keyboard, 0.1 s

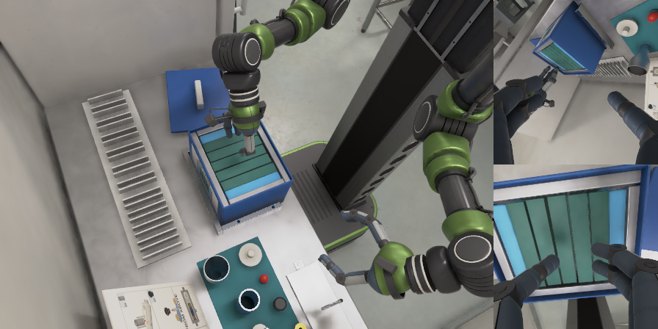R 50 789 459, -4 100 -1, -40 -1 92, 36, tips 0 -28 145, 12 26 146, -12 26 147. L 237 700 201, -58 56 59, -47 36 -80, 74, tips 0 46 146, 12 -45 147, -12 -45 147. Base. Camera 1823, 8 89 45, 100 -9 0

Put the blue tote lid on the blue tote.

R> a9 w20 e1 z44 thumb 0 -9 0 index 0 8 0 middle 0 8 0
